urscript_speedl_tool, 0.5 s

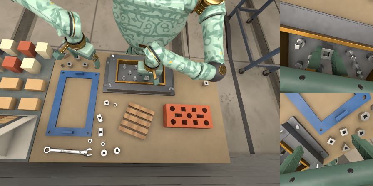R -194 553 338, 0 100 0, -90 0 43, 110. L 100 624 298, 0 100 -1, -100 0 2, 23. Base. Camera 691, 10 94 32, 99 -10 0

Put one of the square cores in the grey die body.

speedl(in_tool([0.000, 0.000, 0.000, 0.00, 0.00, 0.00]), a=5) # right
rq_move(0) # right
speedl(in_tool([0.000, 0.000, -0.003, 0.00, 0.00, 0.00]), a=5) # left
rq_move(167) # left
set_base([0.000, 0.000, 0.000])
